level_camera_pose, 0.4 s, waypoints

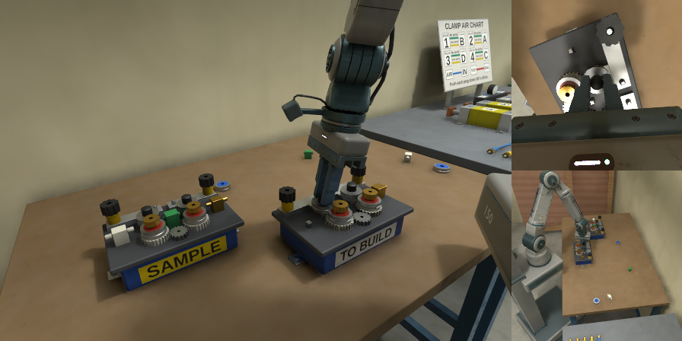R 109 261 449, -17 98 -4, -26 0 96, 17. Base. Camera 359, -2 42 91, 100 5 0
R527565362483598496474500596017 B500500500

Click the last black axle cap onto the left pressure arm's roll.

R528565362483598495474500596027
